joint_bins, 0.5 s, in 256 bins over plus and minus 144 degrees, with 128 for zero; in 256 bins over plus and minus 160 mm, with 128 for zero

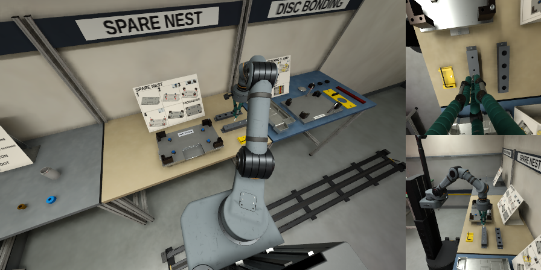R joints 34 -13 43 78 -18 68 9, 603 -251 133, 1 0 -100, 77 64 1, 8. Torso joints 817. Base. Head -17 52. Camera 12 147 784, 59 -18 -78, -29 -96 0

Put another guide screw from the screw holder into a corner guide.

135 116 118 138 128 127 89 0 128 128 128 128 128 128
